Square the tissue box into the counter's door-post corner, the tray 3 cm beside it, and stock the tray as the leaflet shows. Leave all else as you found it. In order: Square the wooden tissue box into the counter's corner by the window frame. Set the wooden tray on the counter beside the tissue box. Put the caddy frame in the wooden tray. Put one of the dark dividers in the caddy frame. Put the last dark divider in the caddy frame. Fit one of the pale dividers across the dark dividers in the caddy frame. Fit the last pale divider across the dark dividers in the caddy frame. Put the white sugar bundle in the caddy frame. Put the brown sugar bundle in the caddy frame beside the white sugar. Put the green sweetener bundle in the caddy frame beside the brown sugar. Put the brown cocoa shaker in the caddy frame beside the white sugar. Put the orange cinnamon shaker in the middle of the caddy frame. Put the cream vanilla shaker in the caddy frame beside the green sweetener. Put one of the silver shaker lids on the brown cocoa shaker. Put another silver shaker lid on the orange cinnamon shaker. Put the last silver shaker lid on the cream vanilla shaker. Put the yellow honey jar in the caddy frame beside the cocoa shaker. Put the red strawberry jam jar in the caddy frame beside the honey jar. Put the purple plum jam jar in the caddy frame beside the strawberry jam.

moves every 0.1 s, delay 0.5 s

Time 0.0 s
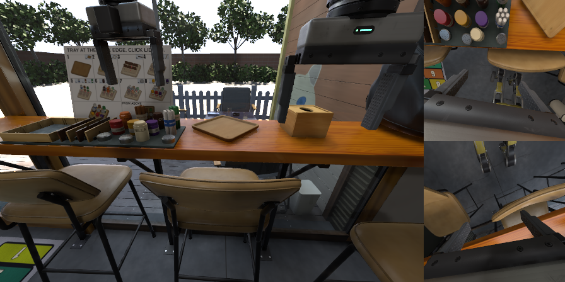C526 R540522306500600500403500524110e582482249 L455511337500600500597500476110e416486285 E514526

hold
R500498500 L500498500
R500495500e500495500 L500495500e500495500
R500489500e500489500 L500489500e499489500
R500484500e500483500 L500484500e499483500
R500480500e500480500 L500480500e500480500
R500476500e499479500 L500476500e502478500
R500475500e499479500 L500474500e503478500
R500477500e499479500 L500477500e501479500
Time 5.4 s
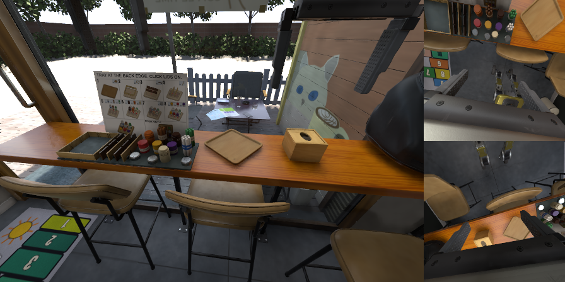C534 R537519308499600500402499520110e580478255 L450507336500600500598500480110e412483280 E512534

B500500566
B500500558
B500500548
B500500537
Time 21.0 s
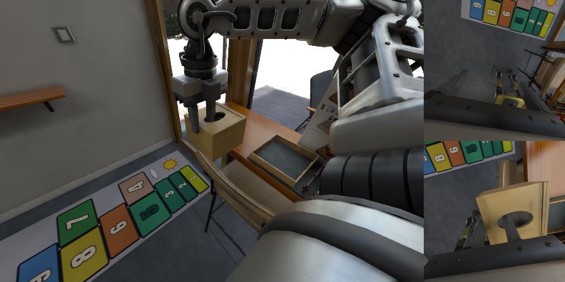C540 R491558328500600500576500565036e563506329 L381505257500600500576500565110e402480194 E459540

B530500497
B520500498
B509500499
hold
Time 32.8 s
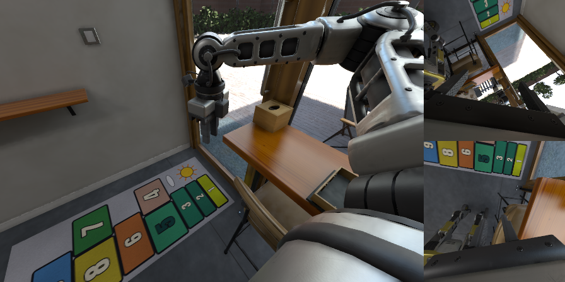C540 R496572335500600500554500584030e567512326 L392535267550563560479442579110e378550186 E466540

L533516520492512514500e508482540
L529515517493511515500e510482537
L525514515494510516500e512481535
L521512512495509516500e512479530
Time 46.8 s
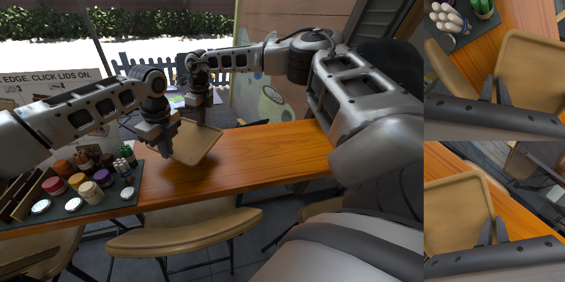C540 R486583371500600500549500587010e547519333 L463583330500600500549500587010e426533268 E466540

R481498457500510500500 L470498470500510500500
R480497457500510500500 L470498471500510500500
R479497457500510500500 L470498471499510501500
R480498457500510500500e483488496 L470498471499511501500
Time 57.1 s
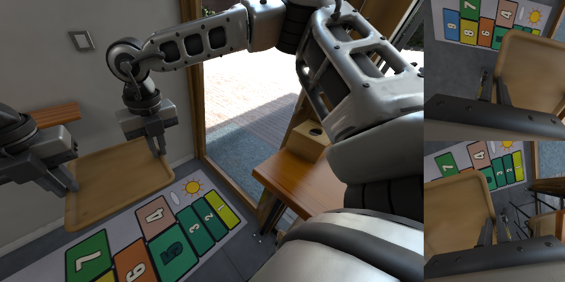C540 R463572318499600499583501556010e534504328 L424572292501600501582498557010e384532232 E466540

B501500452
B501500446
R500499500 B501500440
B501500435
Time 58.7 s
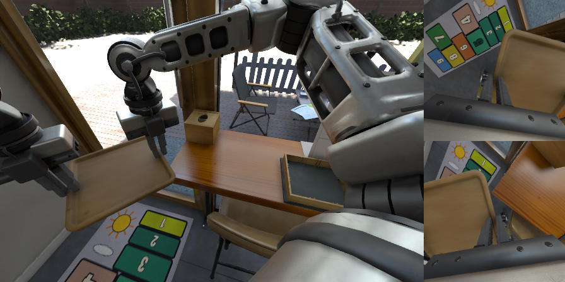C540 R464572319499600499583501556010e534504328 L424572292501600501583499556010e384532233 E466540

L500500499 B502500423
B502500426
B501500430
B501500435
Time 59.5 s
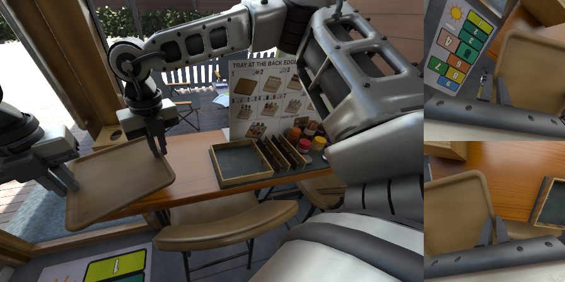C540 R464572319499600499583501556010e531504328 L424572292501600500583499556010e384531230 E466540

R499499499 B501500463
B501500469
L499499499 B501500476
B500500484
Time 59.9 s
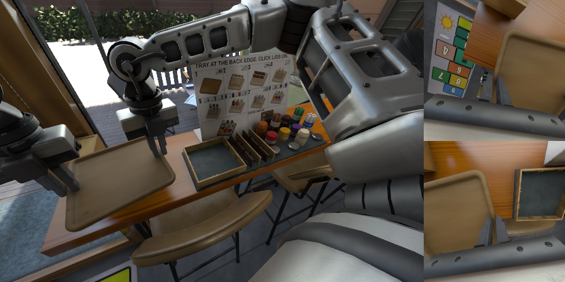C540 R463572319499600499583501556010e532504328 L424572292501600500583499556010e384531231 E466540

B500500492
hold
R499500500
hold
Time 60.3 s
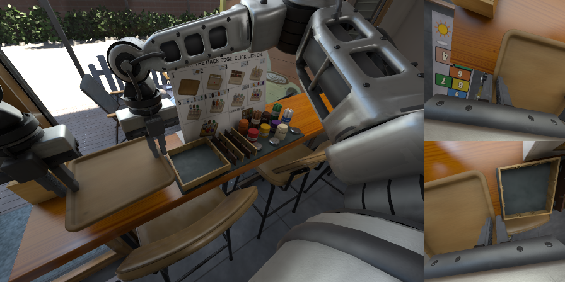C540 R463572319499600499583501556010e533504328 L424572292501600500583499556010e384531232 E466540

hold
hold
R500500500500500500500 E506500
E527502
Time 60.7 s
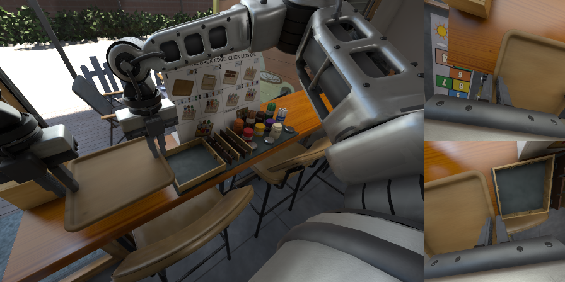C540 R463572318499600499583501556010e534504328 L424572292501600501583499556010e384531233 E466540

R500499500 E559503
E593505
E619507
E632508
E629507
E610506
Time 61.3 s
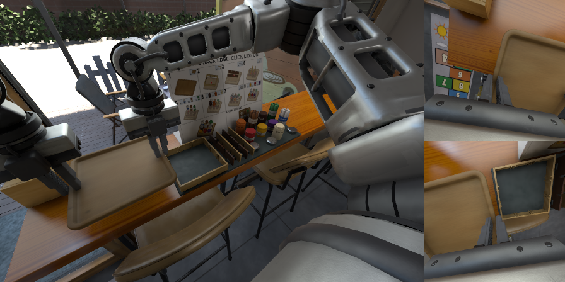C540 R466572320499600499584502554010e537504327 L426572294501600501584499554010e384531236 E467540

E578504
hold
hold
hold
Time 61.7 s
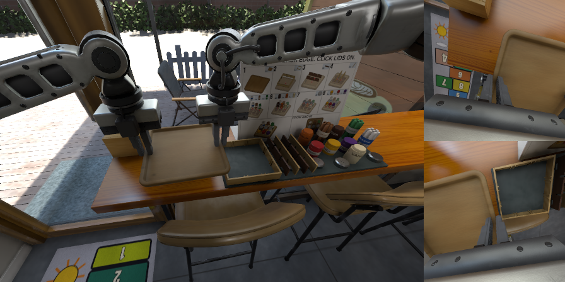C541 R502572325499600499598501519010e571503305 L456571315501600500598499519010e396531277 E489541

hold
hold
hold
hold
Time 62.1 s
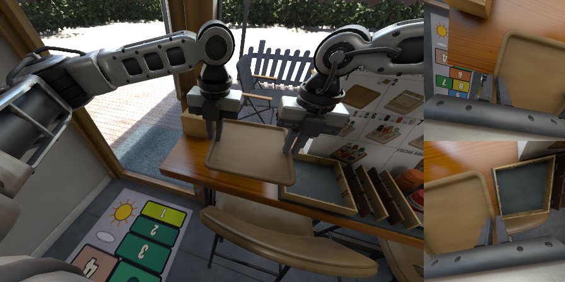C543 R546571312498600500596501473010e598503263 L500571325501600500596499473010e430530318 E516543

R502504508 L502504508
R505508516 L505508518
R508514526500501499500 L509514528500501501500
R509517532500502499500 L510517534
R509519533 L510519535501501501500
R508519531500501500500 L509519533501501500500
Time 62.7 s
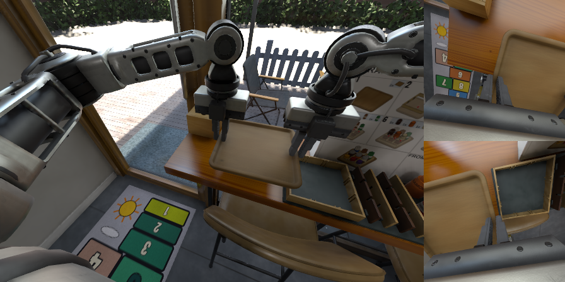C543 R548571311498600500596501471010e599503261 L502571325501600500596499471010e431530319 E517543

R507520527500501500500 L508520529501501500500
R507520525501501499500 L508519527501501500500
R506520524501501499500 L507519526501501501500
R505519523500501499500 L506520524501501501500
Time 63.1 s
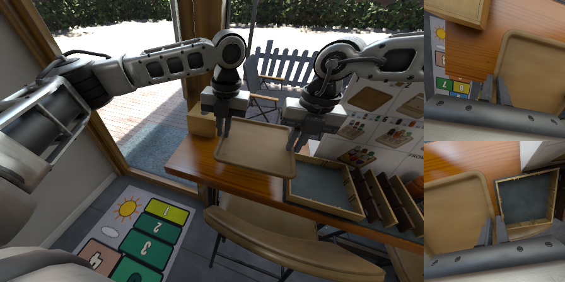C543 R551576321499600500595501469010e596507266 L506576335500600499595499469010e436533320 E517543

R504517518 L505517520
R503513514 L504513515
R501507508 L502508509
R500503504 L501504505
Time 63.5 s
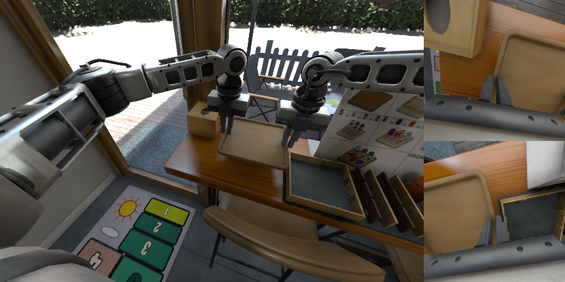C543 R554585333498600500595501467009e591515273 L509585348501600499595499467010e443536320 E517543

R500501502500500500500
hold
hold
hold
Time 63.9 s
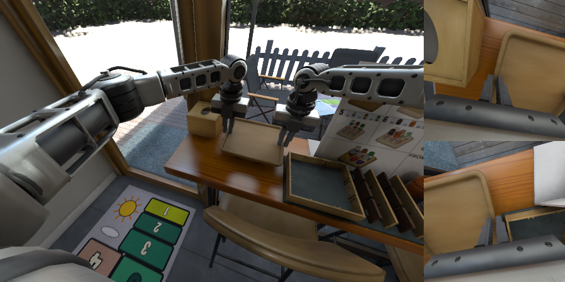C543 R556592340499600500594501466009e586521277 L511592356501600499594499466010e449539320 E517543

hold
R497507503 L498507502
R496514505 L496514505
R496516505 L497516504e500504499
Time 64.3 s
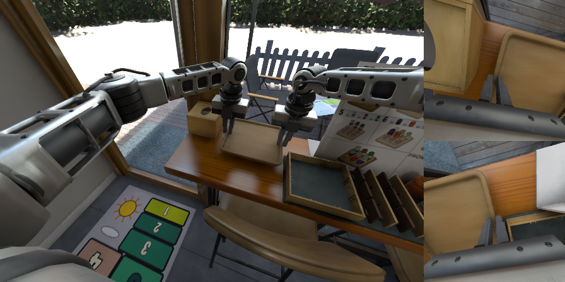C543 R556594343498600500594502466009e585522278 L512593359500600500594500466010e450540320 E517543

R498513503 L499513502e500502499
R499509501 L500509500
R499506500500500499513 L500506500500500500512
hold
L500501500
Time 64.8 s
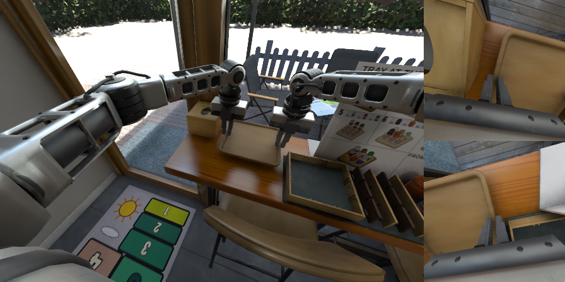C543 R555597344498600500594501466009e584524279 L511596360501600500594499466009e450541320 E517543

hold
hold
hold
R501490500 L500491500
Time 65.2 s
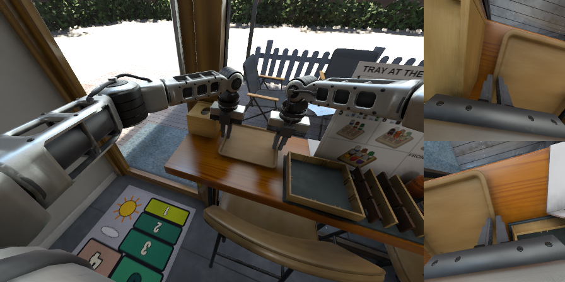C543 R555600345499600500594501467018e582527281 L510600360501600500594499467022e450542320 E517543

R500480498 L499480498
R499471488 L496472490
R497468477e517472486 L492470480
R496467466500500499500 L487469472
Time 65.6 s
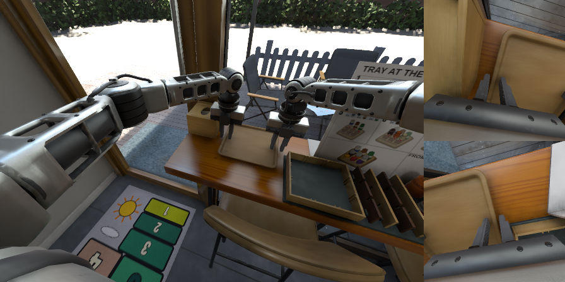C543 R555601344499600500594501467022e582527281 L510601360501600500594499467021e451542320 E517543

R494469458 L484472466500499500500
R495471455499499500500 L480477467500493500500
R497471455 L477483472499486501500e471492497
R505472456 L473489477499478500500
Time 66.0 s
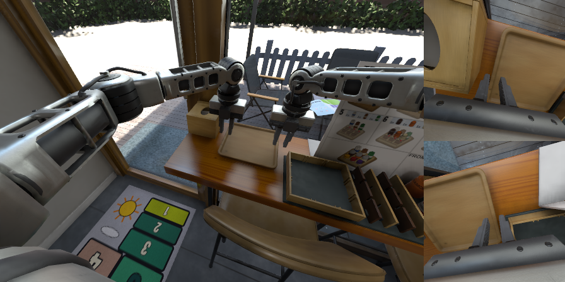C543 R555592341499600500594501466022e584522279 L509592357501600500594500467021e448539320 E517543

R515474458 L468493479499471500500
R530478462499499500500e529488460 L464496481499466500500
R544482467499499500540 L462498483499463500500
R554488474499499500540 L461499484499461500500
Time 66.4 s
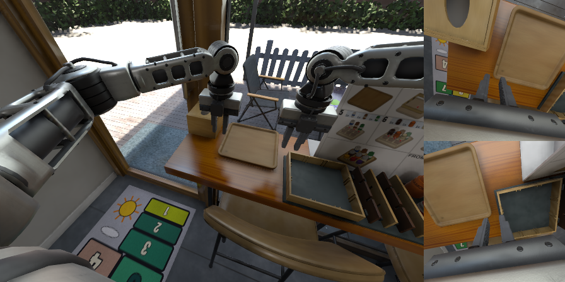C543 R553580326500600500594500467022e594510269 L503582345501600501596500470021e436535320 E517543

R560492480499499500540 L460499484499461500500
R562494483499499500512 L460499484499461500500
R562495484 L460499484499462500500
R562495484e513512465 L461499484499463501500
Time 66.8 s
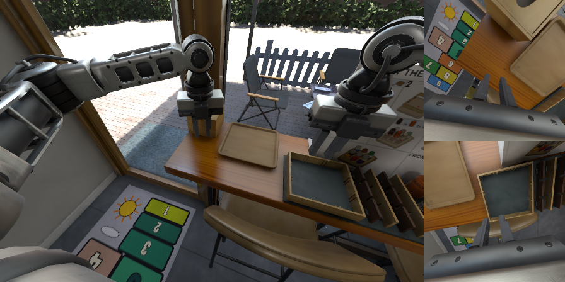C543 R562568306500600500595500468022e606503254 L488578335501600501598499517021e421534317 E517543

R562494484 L462499485499464501500
R559494485500499500500 L466499487499468500500
R555495486 L472500488500472500500
R544497489 L479500491500479500500
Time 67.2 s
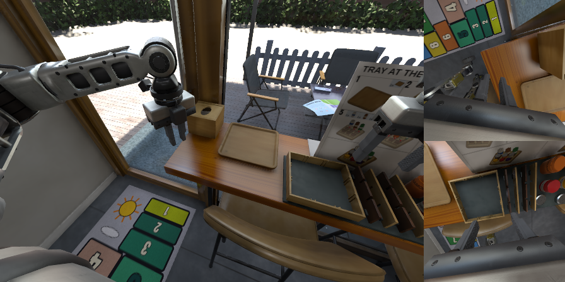C543 R587564298500600500595500469070e617508235 L470577328501600501573499569021e404534308 E517543

R531498492 L484500494500485500500
R518499495 L489500497499491501500
R510499498 L494500498499495501500
R505500500
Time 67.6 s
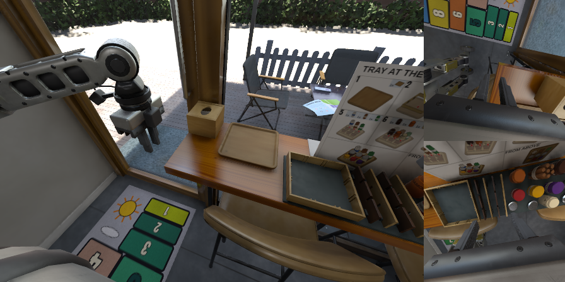C543 R609562292499600500595501470070e622514221 L456577323501600500535500594021e390534297 E517543

R502500500
L500500500500500500500
hold
hold
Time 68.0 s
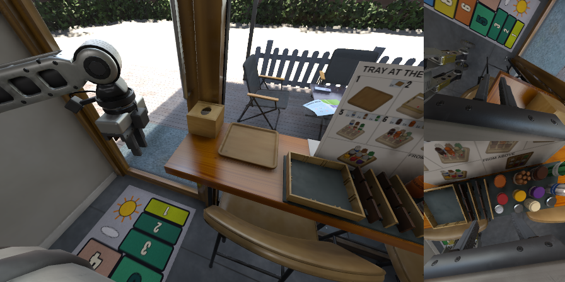C543 R623561288499600500595501470070e623517217 L449577319500600500511500599021e384533290 E517543

B498500494
B494500484
B489500472
R501500498 L501499499 B484501462
B481501452
B477501443
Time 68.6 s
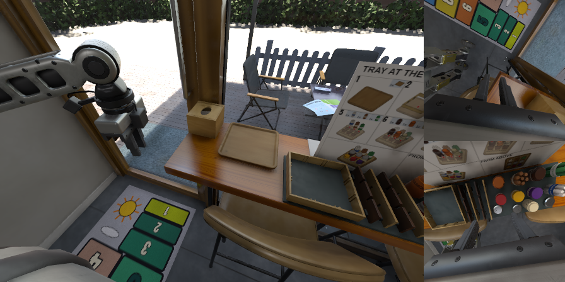C543 R624560288500600500595500470070e623517216 L448577319500600500509500600021e384533289 E517543

R500500499 B475501435
L501500500 B472502429
B471502424
L500500500 B469502422
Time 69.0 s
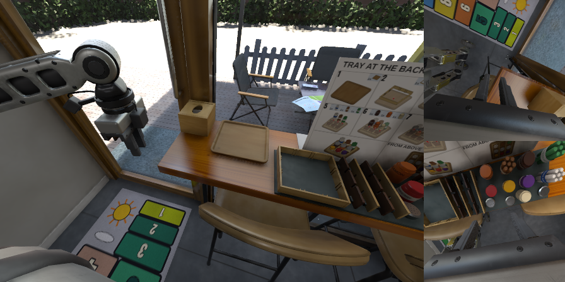C543 R624561288500600500595500470070e623517216 L449577319500600500509500600021e384533289 E517543

B469502421
R500500499 B469503422
B471503424
B473502429
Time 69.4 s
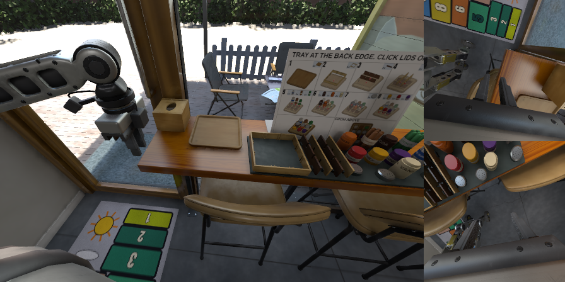C543 R624561287499600500595501470070e623517216 L449577319500600500509500600021e384533290 E517543

B475501435
R500500501 B477501442
B480501450
L499500500 B485501460
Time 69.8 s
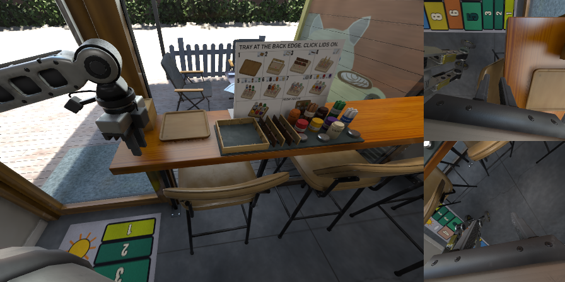C543 R624561287499600500595501470070e623517216 L449577319500600500509500600021e384533290 E517543

R499500502 B489500471
L499501501 B493500483
R500500502 L499501500
hold
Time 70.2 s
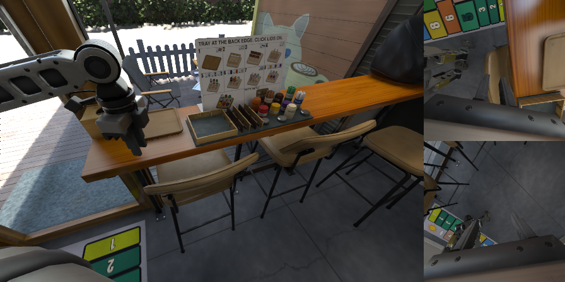C543 R625561287499600500595501470070e623517212 L449577319500600500509500600021e385533291 E517543

hold
R500501500
hold
hold
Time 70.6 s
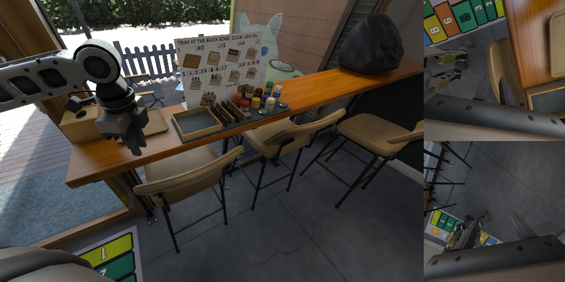C543 R624561288499600500595501470070e623517216 L449577319500600500509500600021e384533290 E517543

hold
hold
B505500494
B513500485
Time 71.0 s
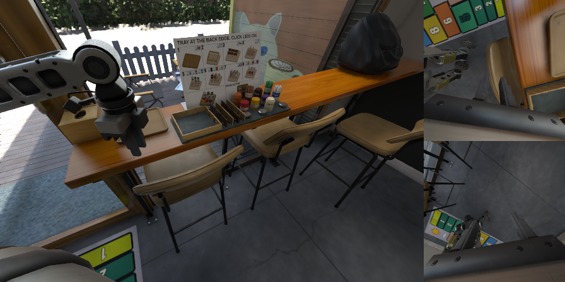C543 R624561288500600500595500470070e623517216 L449577319500600500509500600021e384533289 E517543

B521500475
B529499466
R501500500 L501500501 B536498457
B543498449
R501501500 B550498441
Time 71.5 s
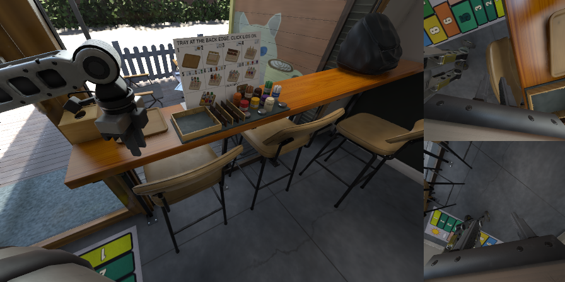C543 R624560288500600500595500470070e624517217 L449577319500600500509500600021e384533290 E517543

B555497435
R501501500 B559496430
L502500500 B563495425
B566495421
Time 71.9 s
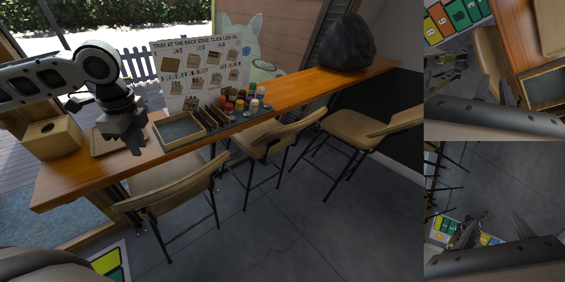C543 R624560288500600500595500470070e624517217 L449577319500600500509500600021e384533290 E517543

B567495420
B567495419
B567495420
B566495421
